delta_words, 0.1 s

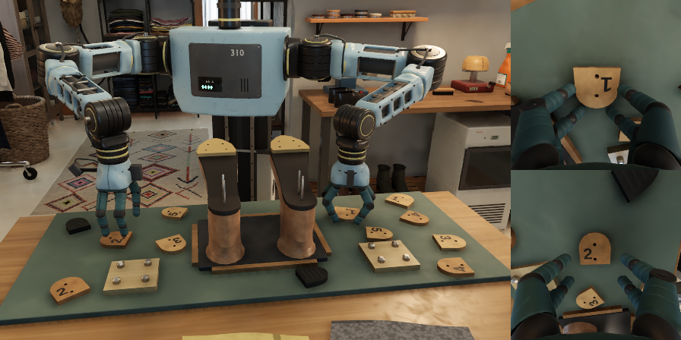R -279 439 817, 0 100 0, 4 0 100, 67, tips 19 -42 131, 19 41 131, -19 41 131, -19 -41 131. L 209 477 910, 0 100 0, 98 0 -19, 55, tips 19 36 131, 19 -35 131, -19 -24 130, -19 23 129. Base. Camera 1383, 0 37 93, 100 0 0

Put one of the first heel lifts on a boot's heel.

R right 0 open 1t500500500i500500500m500500500r500500500 L up 5 away 1 tipaway 0 close 16t500491499i500513498m500502500r500499500
